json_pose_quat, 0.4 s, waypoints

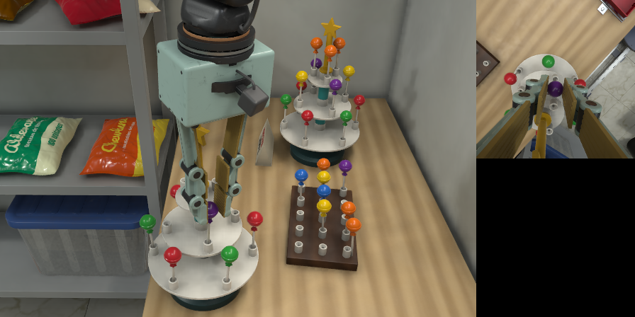R 608 -414 240, 0 5 -100, -52 85 5, 25. Base. Camera 63 -458 704, 82 1 -58, 1 -100 0
{"arm": {"position": [0.608, -0.414, 0.240], "rotation": [0.007, -0.270, 0.963, 0.026], "gripper": 0.025}, "base": [0.000, 0.000, 0.000]}

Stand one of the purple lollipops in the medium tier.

{"arm": {"position": [0.608, -0.414, 0.235], "rotation": [0.008, -0.270, 0.963, 0.026], "gripper": 0.032}}
